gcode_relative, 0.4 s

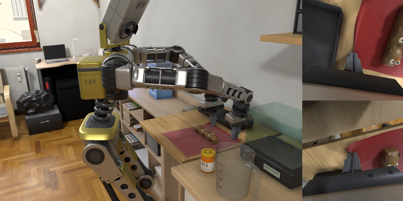R 553 -107 15, -6 16 -98, -92 -39 -1, 4. L 495 44 15, 7 -16 -98, -92 -38 0, 2. Base. Camera 175 -1191 568, 1 95 -32, 100 -2 -4

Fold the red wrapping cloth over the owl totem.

T1 G91 G1 X-49.0 Y-20.3 Z48.2 A0.0 B0.0 C0.0 S5.2
T2 G91 G1 X-53.7 Y-22.3 Z49.2 A0.0 B0.0 C0.0 S0.0
